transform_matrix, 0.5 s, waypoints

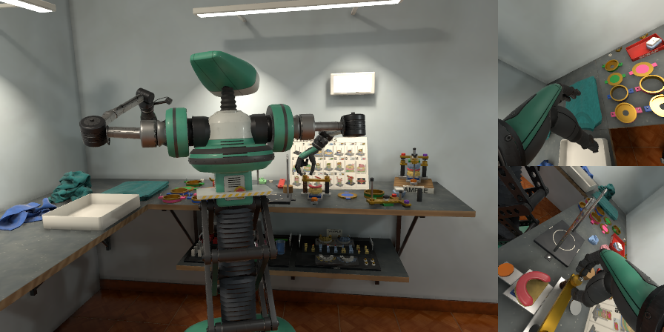R 358 -412 120, 0 -1 -100, 23 97 -1, 33, tips 15 23 124, 24 71 125, 6 71 125, -10 40 62, -21 39 56. L 398 332 335, -1 1 -100, -100 -1 1, 96, tips 15 12 123, 21 -106 124, 4 -106 125, -13 -107 122, -28 -104 102. Base. Camera -1461 141 523, 97 -14 -19, -15 -99 -3
right matrix: -0.973 0.232 -0.003 0.358 0.232 0.973 -0.009 -0.412 0.001 -0.009 -1.000 0.120; gripper: 0.033; thumb: 0.015 0.023 0.124; index: 0.024 0.071 0.125; middle: 0.006 0.071 0.125; ring: -0.010 0.040 0.062; little: -0.021 0.039 0.056
left matrix: 0.010 -1.000 -0.005 0.398 -1.000 -0.010 0.012 0.332 -0.012 0.005 -1.000 0.335; gripper: 0.096; thumb: 0.015 0.012 0.123; index: 0.021 -0.106 0.124; middle: 0.004 -0.106 0.125; ring: -0.013 -0.107 0.122; little: -0.028 -0.104 0.102
base: 0.000 0.000 0.000

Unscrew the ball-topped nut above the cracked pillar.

right matrix: -0.336 0.942 0.002 0.356 0.942 0.336 0.002 -0.409 0.002 0.002 -1.000 0.118; thumb: 0.015 0.024 0.124; ring: -0.010 0.040 0.066; little: -0.022 0.039 0.060
left matrix: 0.000 -1.000 -0.001 0.398 -1.000 0.000 0.000 0.332 0.000 0.001 -1.000 0.335
base: 0.000 0.001 0.000
